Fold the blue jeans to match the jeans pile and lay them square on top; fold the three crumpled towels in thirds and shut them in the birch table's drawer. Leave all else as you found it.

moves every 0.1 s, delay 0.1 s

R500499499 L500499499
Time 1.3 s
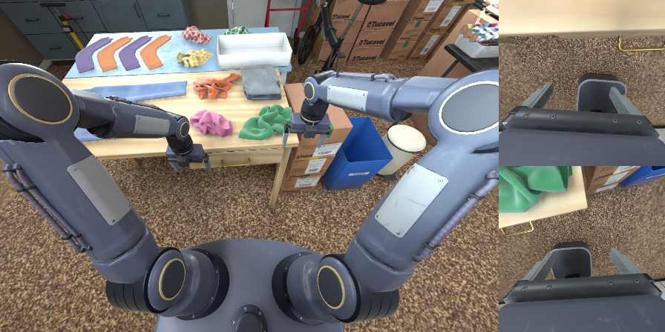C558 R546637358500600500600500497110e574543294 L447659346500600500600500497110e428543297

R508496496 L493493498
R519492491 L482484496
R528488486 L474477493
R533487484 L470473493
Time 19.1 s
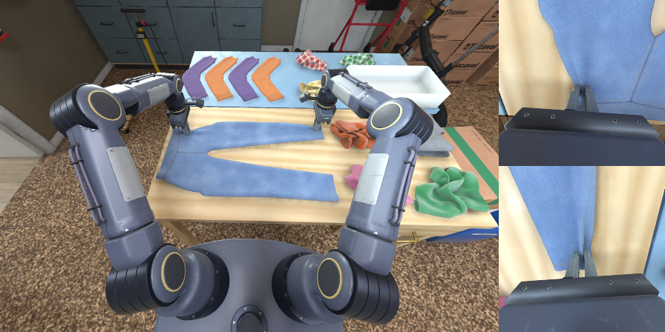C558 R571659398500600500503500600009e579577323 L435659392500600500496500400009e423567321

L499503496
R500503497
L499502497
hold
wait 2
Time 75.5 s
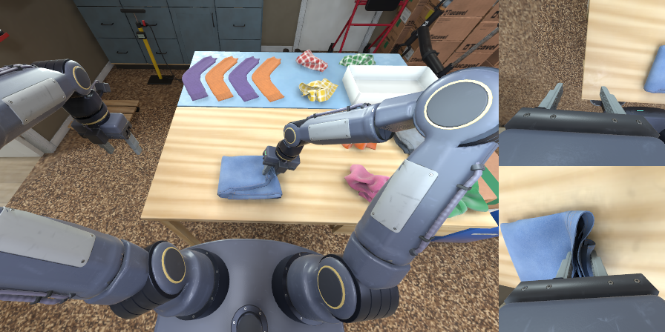C558 R518657341472596501596529497027e573546299 L409618337501600500600499496072e419534263

R497503498500500502490
R497503498500500502490
R497502499500500502490
R497502499500500502490
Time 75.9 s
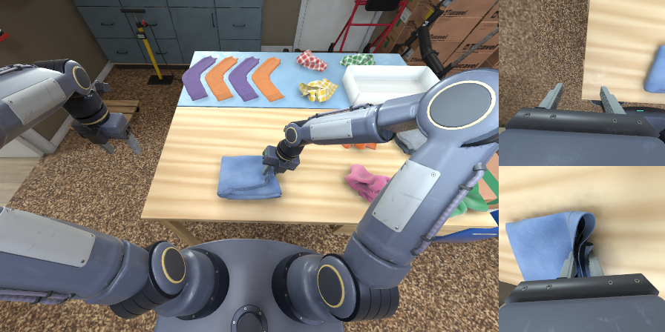C558 R517657341468595501595532496022e574546299 L409617337501600500600499496072e419534263

R497502499500500502490
R497502498500500502490
R498502498500500501490
hold
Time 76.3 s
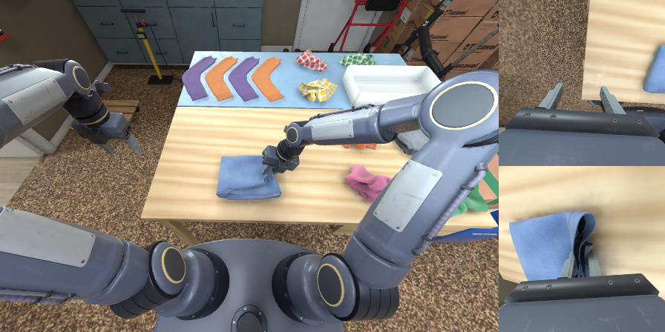C558 R516657341465594502594535496021e575547299 L409617337501600500600499496072e419534263

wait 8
R497493499500499499500
R495483499500499498500
R494477498500500498500
R494474499500500498500
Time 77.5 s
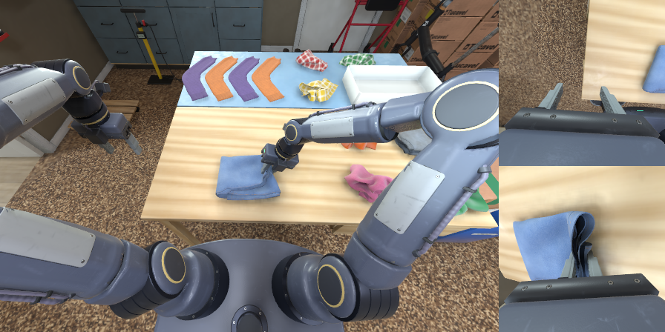C558 R515653340467594501594533497020e574545297 L409617337501600500600499496072e419534263

R493473499500499497500
R491472499499499497500
R489471500500500496500
R487472500500500496500
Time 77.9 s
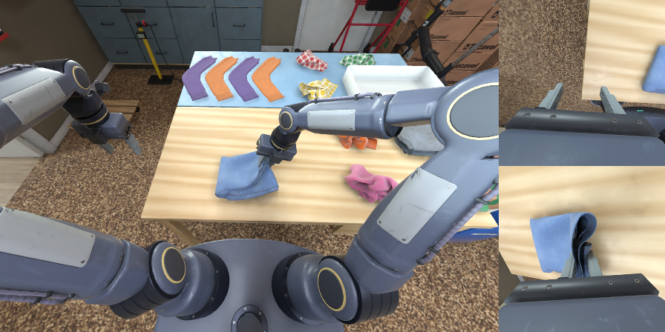C558 R512642340471596501596529497020e572541292 L409617337501600500600499496072e419534263

R486473500500500495500
R485473500500500495500
R485472499500500495500
R486472499500500495500
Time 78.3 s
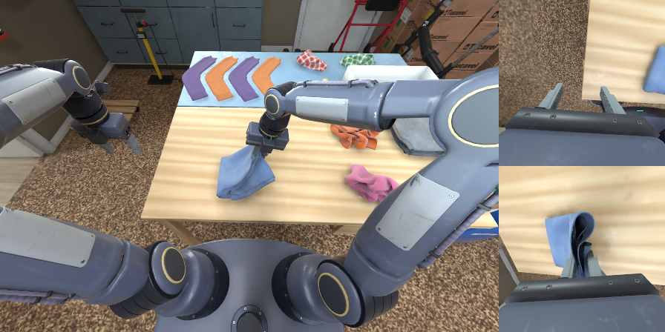C558 R506631341478597501597522497019e567538289 L409617337501600500600499496072e419534263

R489473500500500495500
R491474500499500495500
R492474499499500496500
R493474499500500496500
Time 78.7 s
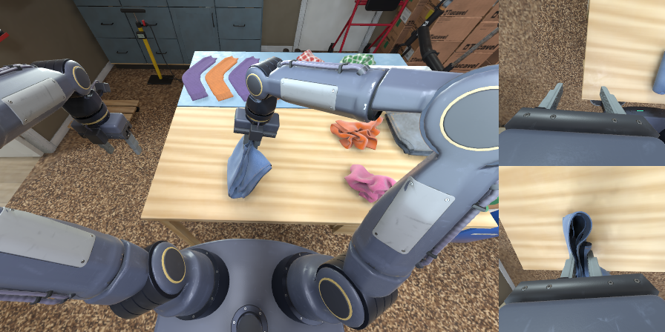C558 R500618341486599500599514497019e562537288 L409617337501600500600499496072e419534263

R494475499500500496500
R495477499500500496500
R498487499
R500495499
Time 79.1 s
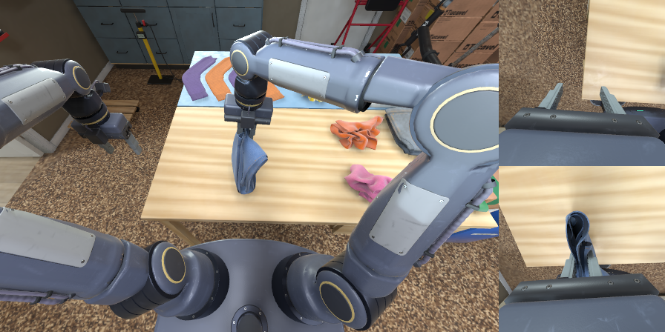C558 R497607341492600500600508496019e558537288 L409617337501600500600499496072e420534263

hold
hold
hold
hold
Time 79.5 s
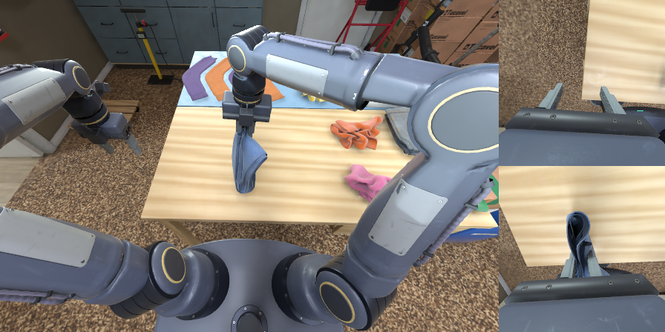C558 R497606341493600500600507496019e558537288 L409617337501600500600499496072e419534263

hold
hold
hold
hold
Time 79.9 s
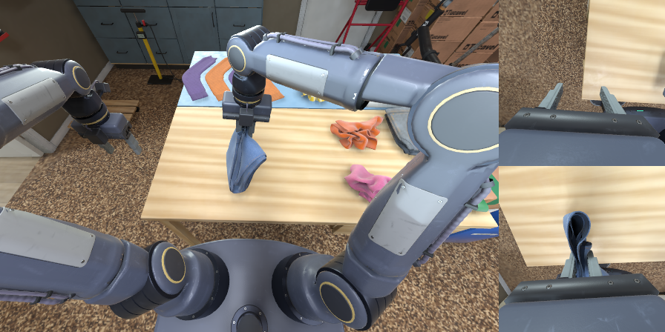C558 R497606341493600500600507496019e558537288 L409617337501600500600499496072e420534263

hold
hold
R500498499 L501499499
R500494499e500496502 L501494499e498496501
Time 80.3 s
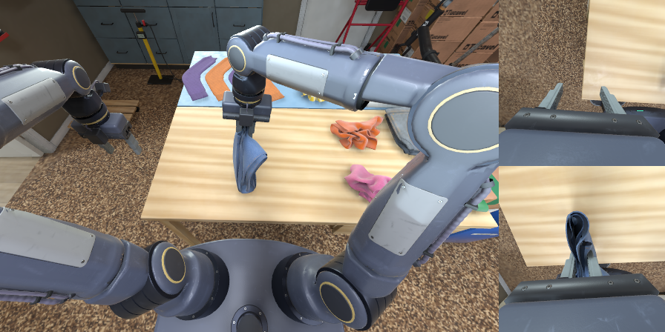C558 R497606341493600500600507496019e558537288 L409617337501600500600499496072e419534263

R501486499e501488502 L501487499e498488501
R501479499e500481501 L501479499e499481501
R501474499e499479500 L501474499e500479500
R501473499e499479500 L500473499e501479500
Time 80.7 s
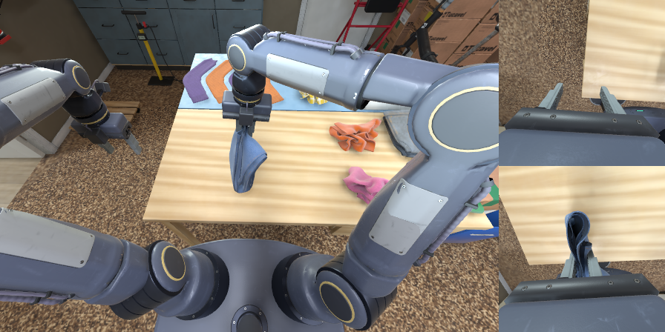C558 R497606341493600500600507496019e558537288 L409617337501600500600499496072e419534262

R501477498e500481501 L501478499e500480501
R501479499e500480501 L501479499e500480501
R501479499e499480501 L501480499e499480501
R501479498e499480501 L501479499e499480501
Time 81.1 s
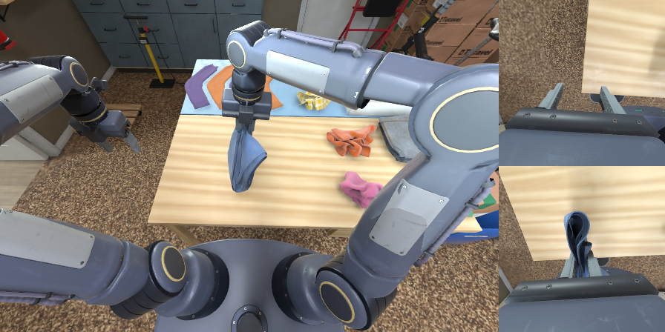C558 R497605341493600500600507496019e558537288 L409616337501600500600499496072e419534262

R501482498e499480501 L501483499e499480502
R501490499e499485502 L501490499e499485503
hold
hold
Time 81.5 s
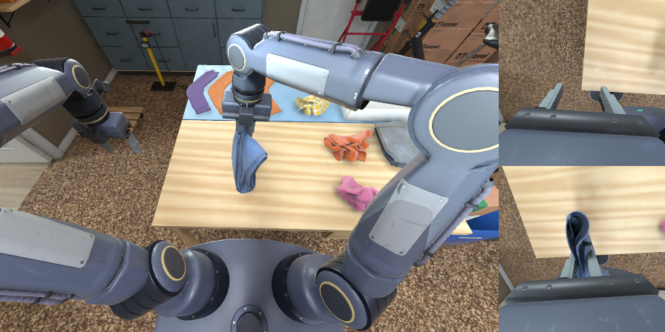C558 R497606341493600500600507497019e558537288 L409617337501600500600499496072e419534263

hold
hold
hold
R508497499500495499500
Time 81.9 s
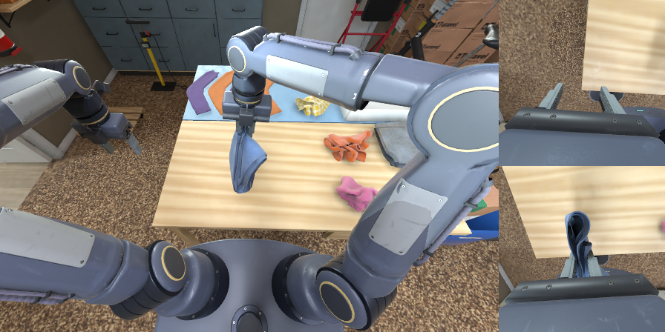C558 R497607341493600500600507496019e558537288 L409618337501600500600499496072e419534263

R515497499500491499500
R518498499501490500500
R519498499501489500500
R520497498500488499500
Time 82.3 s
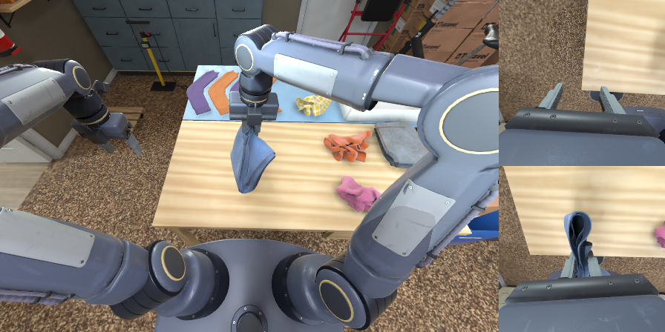C558 R501606341493600500600507505019e561536287 L409617337501600500600499496072e419534263

R521498499500488499500
R521498499501488499500
R522498499501488499500
R523497499501487499500
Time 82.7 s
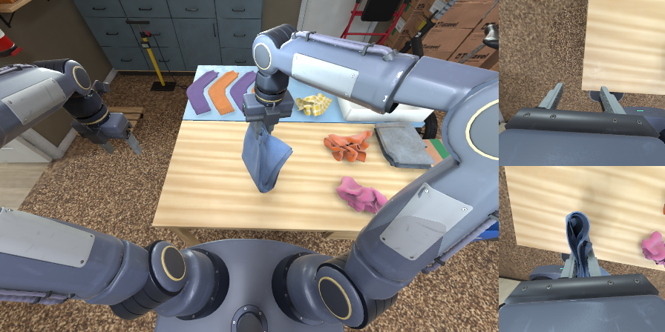C558 R509606341494600499597506523019e566536284 L409617337501600500600499496072e419534263

R523498499500486499500
R523498499500486499500
R524498499501486499500
R525498499501486499500
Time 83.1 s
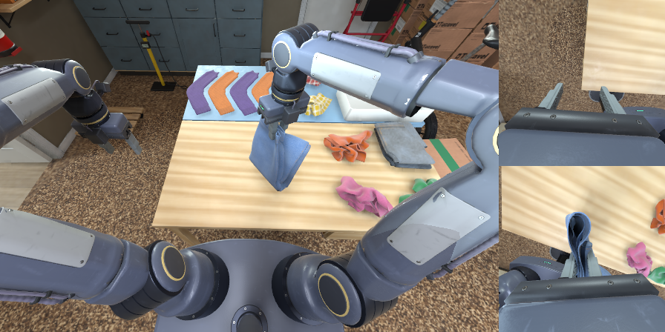C558 R520605341496600499589504544019e571536281 L409617337501600500600499496072e419534263

R525498499501486500500
R525498500500486500500
R525499499500486499500
R526499500501485499500
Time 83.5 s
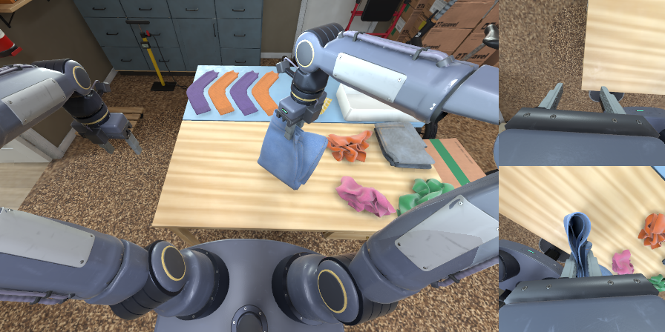C558 R530605341496600500580503560019e575535276 L409617337501600500600499496072e419534263

R526499499501485499500
R525498499500486499500
R525498500500486499500
R525499500500486499500
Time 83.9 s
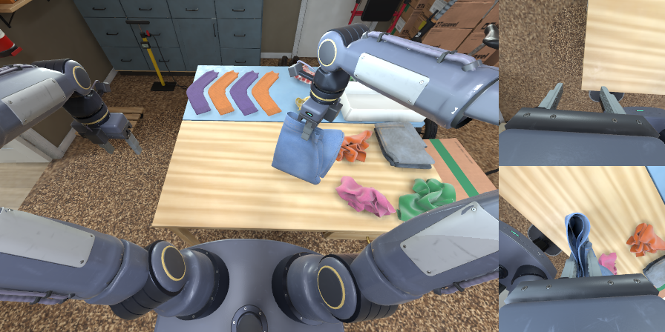C558 R542605342497600500562502578019e578535272 L409617337501600500600499496072e419534263

R525499499500486499500
R524499499500486499500
R524500500500486499500
R523500500501487499500
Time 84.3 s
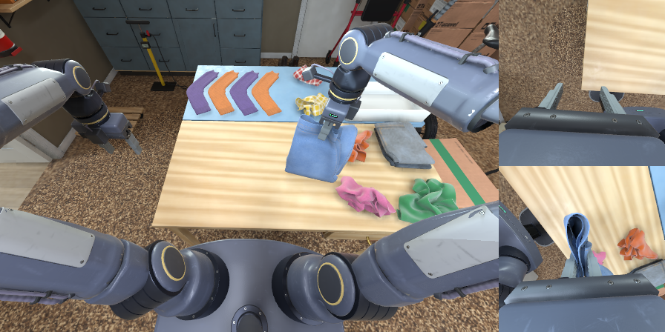C558 R553605342499600499544501590018e580535269 L409617337501600500600499496072e419534263

R523499500501487499500
R523499499500488499500
R522499500500488500500
R520500500500488500500
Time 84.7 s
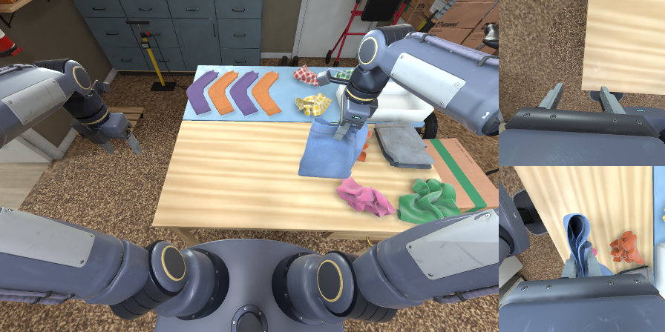C558 R563606342500600500526500597018e582535267 L409617337501600500600499496072e419534263

R520500500500488499500
R519499499500489499500
R517499499500491499500
R511499499500495499500
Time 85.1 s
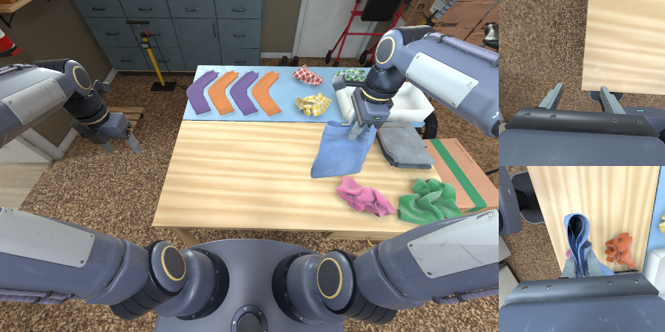C558 R572606342500600500508500600018e583535266 L409617337501600500600499496072e419534263

R504499499500498500500
hold
hold
hold
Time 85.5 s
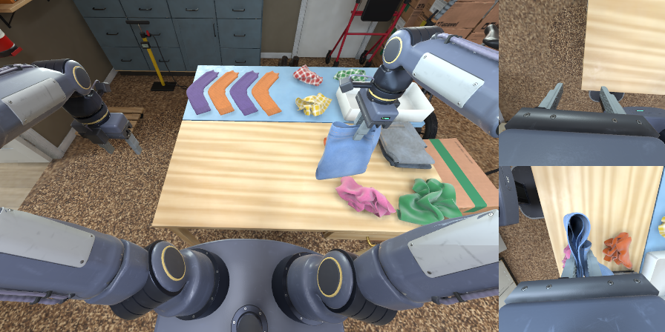C558 R575606343500600500503500600018e583535266 L409617337501600500600500496072e419534263

hold
R499499499
hold
hold
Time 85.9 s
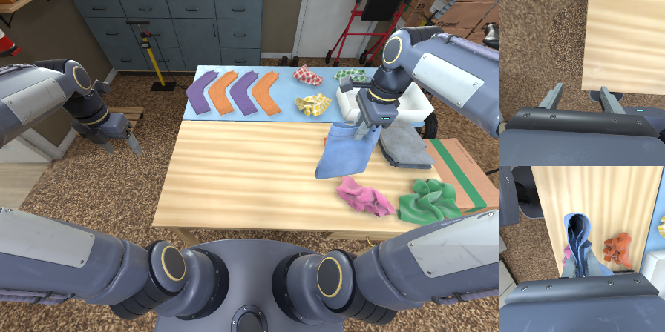C558 R575606343500600500504500600018e583535266 L409617337500600500600500496072e419534263

hold
B500499500
B500492500
B500482500
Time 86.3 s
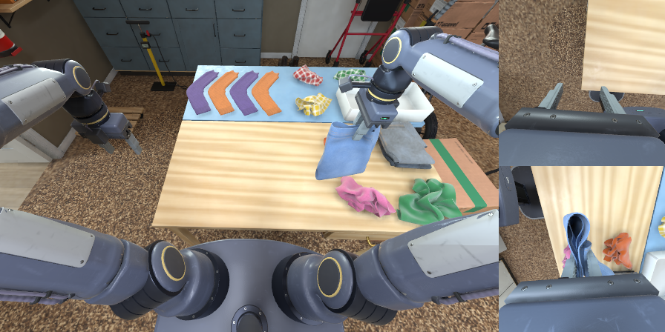C558 R575606343500600500504500600018e583535266 L409617337501600500600499496072e419534263

B501471500
B501462499
B501453499
B501447499
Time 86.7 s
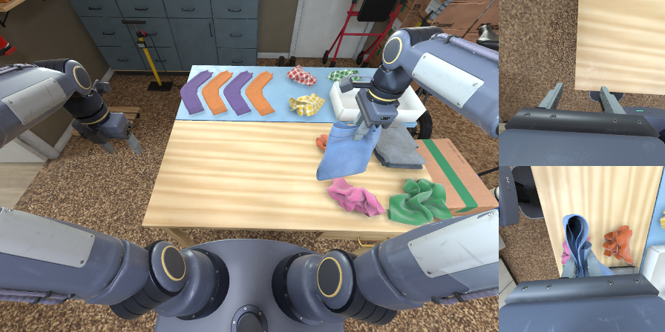C558 R575606343501600500504500600018e584535266 L410618337501600500600499496072e420534263

B501440499
B501436499
B501434499
B501433499
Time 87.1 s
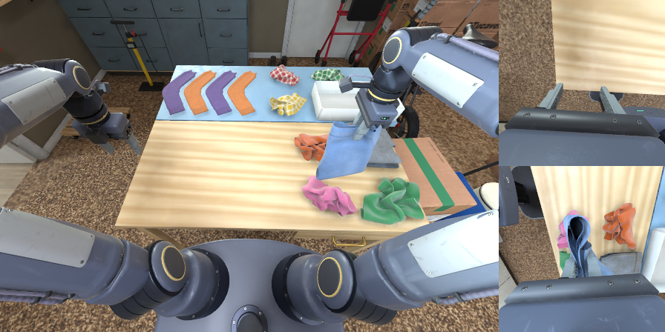C558 R575606343500600500504500600018e583535266 L409617337501600500600499496072e419534263

B501436499
B501437499
B501444499
R498498499 B501449499
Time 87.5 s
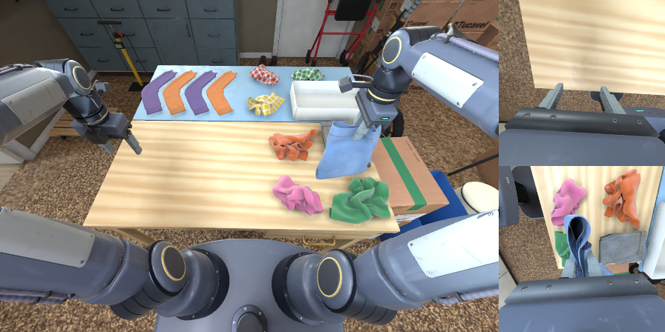C558 R574607343500600500504500600018e582535266 L409617337500600500600500496072e418534263

B501455499
B500464499
B500475500
B500485500
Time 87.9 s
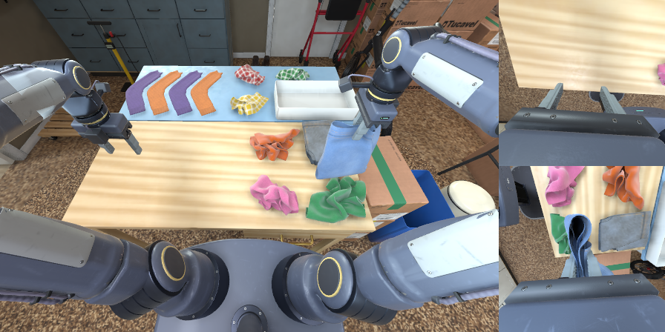C558 R574607343500600500504500600018e582535266 L409617337500600500600500496072e418534262

hold
hold
hold
hold
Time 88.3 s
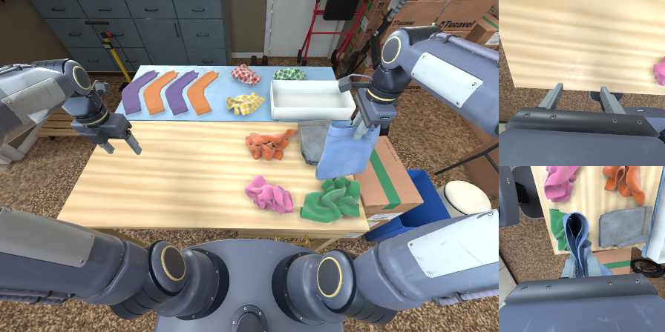C558 R574606343500600500503500600018e583535266 L409617337500600500600500496072e419534263

hold
hold
hold
hold
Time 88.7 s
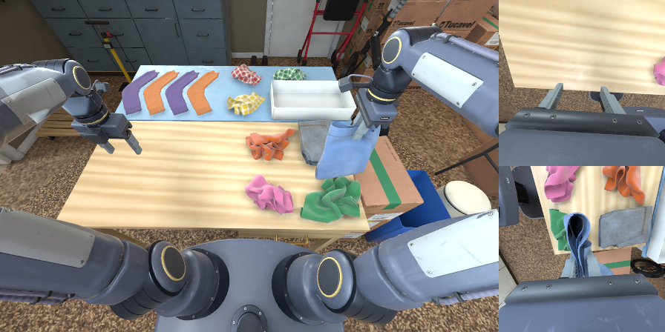C558 R574606343500600500504500600018e583535266 L409617337500600500600500496072e419534263

hold
hold
hold
hold
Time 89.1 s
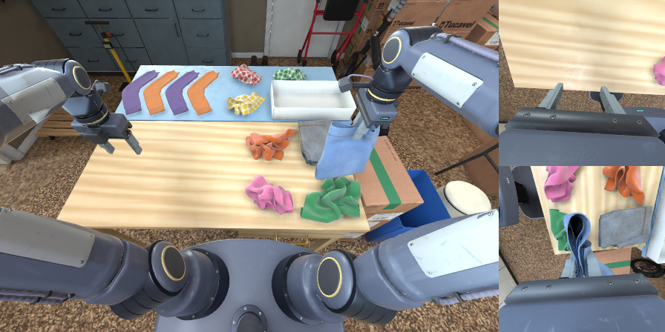C558 R574606343500600500504500600018e583535266 L409617337500600500600500496072e419534263

hold
hold
hold
hold
R500501507500500500500
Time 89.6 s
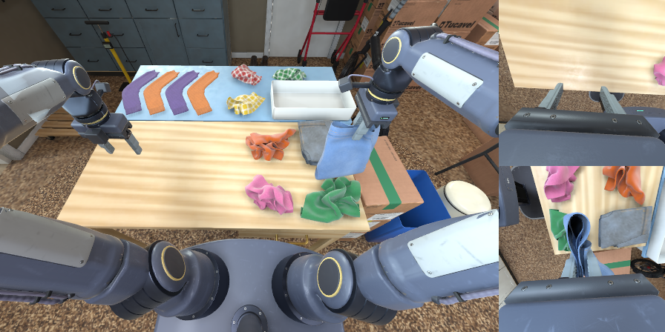C558 R574606343500600500504500600018e583535266 L409617337501600500600500496072e419534263

R500503515500501500500
R501505519500502500500
R501506519501503500500
R501508519501503500500
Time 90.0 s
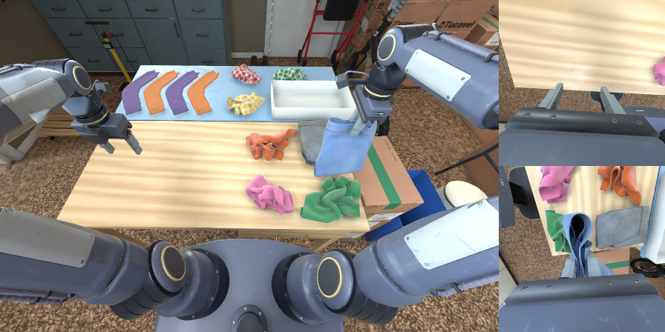C558 R574608347500600499505501600018e583537272 L409617337500600500600500496072e419534263

R501509519500502500500
R501510519500502500500
R501511519500503500500
R500512518501503500500
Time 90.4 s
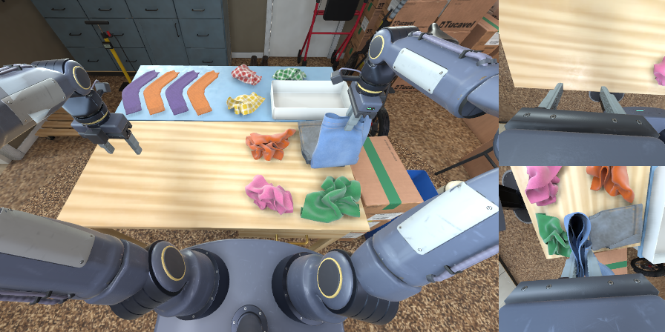C558 R575613357500600500510500600018e584540281 L409617337500600500600500496072e419534262

R500514517501502500500
R501514514500502500500
R501514513500502500500
R500514511501502499500
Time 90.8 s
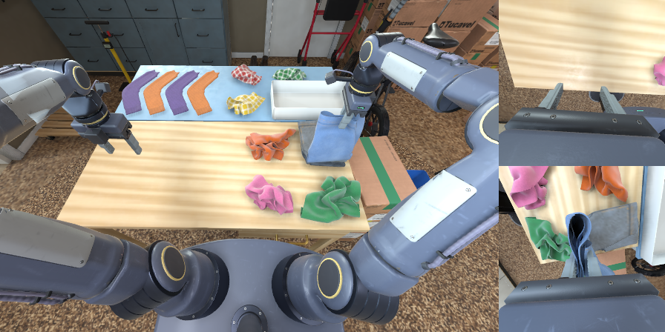C558 R575619365500600500514500599018e584544289 L409617337500600500600500496072e419534262

R500513509501502499500
R500508505500501500500
R500502501
hold
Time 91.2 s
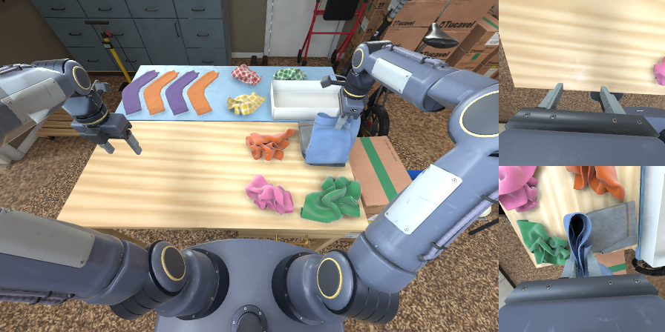C558 R575625370500600500516500599018e584547294 L409617337501600500600500496072e419534262

hold
hold
hold
hold
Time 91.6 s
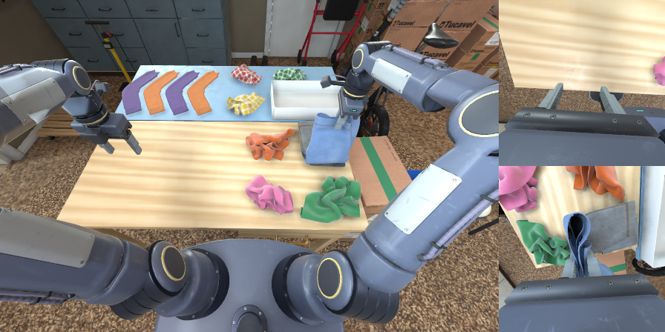C558 R575625370500600500516500599018e584547294 L409617337500600500600500496072e419534262

hold
hold
hold
hold
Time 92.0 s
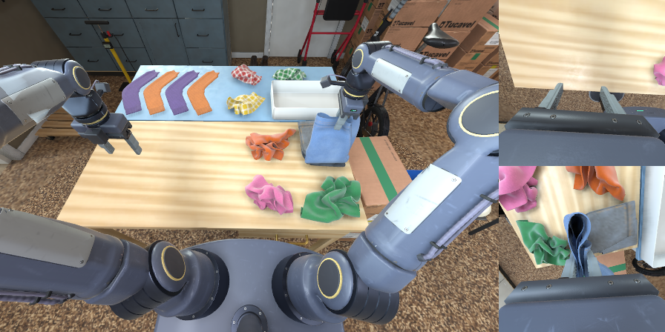C558 R575625370500600500516500599018e584547294 L409617337500600500600500496072e419534262

hold
hold
hold
hold
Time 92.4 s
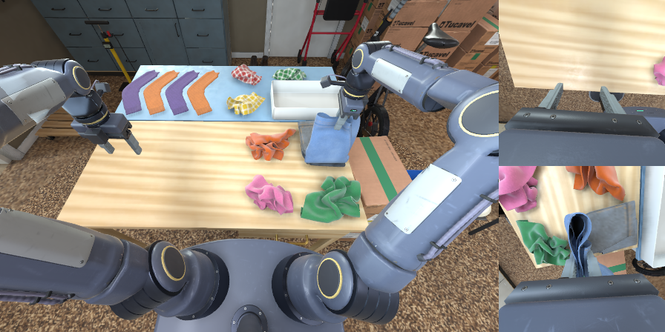C558 R575625370500600500516500599018e584547294 L409617337501600500600499496072e419534262

hold
hold
hold
R500505502
R500511505
